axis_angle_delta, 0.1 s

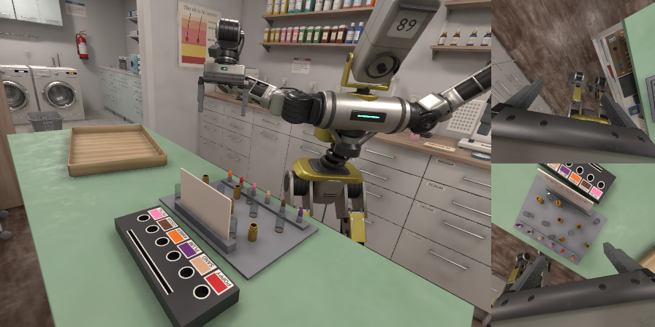R 175 -468 272, 25 -2 -97, -11 -99 -1, 110. L 337 223 304, 0 0 -100, 0 -100 0, 110. Base. Camera 883 -457 398, -92 9 -37, 6 99 9

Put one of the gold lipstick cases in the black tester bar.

right position: -2.2 -2.3 -3.4; rotation: -0.01 0.36 0.93 7.5; gripper: 7.0
left position: 0.0 -0.1 0.1; rotation: 0.80 -0.55 -0.23 0.1
base: 0.0 0.0 0.0
